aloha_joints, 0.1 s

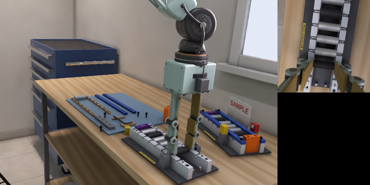R joints 24 70 60 0 51 66, 956 -418 73, 0 0 -100, 100 -1 0, 55. Torso joints 264. Base. Camera 421 -951 429, 55 79 -27, 83 -56 6
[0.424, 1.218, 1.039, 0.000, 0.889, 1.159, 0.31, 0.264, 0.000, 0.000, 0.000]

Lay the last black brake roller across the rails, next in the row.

[0.424, 1.223, 1.037, 0.000, 0.885, 1.159, 0.25, 0.264, 0.000, 0.000, 0.000]
